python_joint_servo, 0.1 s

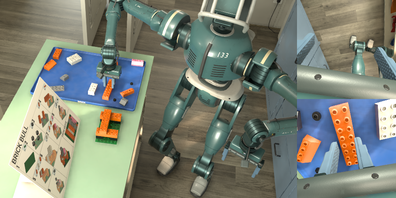R joints 66 97 -86 129 -100 74 10, 283 -402 51, 0 -1 -100, 38 -92 0, 29. L joints 108 64 -97 103 100 -97 39, 441 329 220, 0 0 -100, 0 -100 0, 110. Torso joints 365. Base. Camera 1268 391 1335, -59 -34 -74, -56 82 8
right.servo_j([1.157, 1.699, -1.497, 2.244, -1.748, 1.283, 0.180])
right.gripper.move(0.029)
left.servo_j([1.893, 1.118, -1.698, 1.789, 1.744, -1.699, 0.675])
left.gripper.move(0.110)
torso.move(0.365)
base.move(0.000, 0.000, 0.000)

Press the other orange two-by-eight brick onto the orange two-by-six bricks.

right.servo_j([1.157, 1.695, -1.496, 2.242, -1.750, 1.284, 0.183])
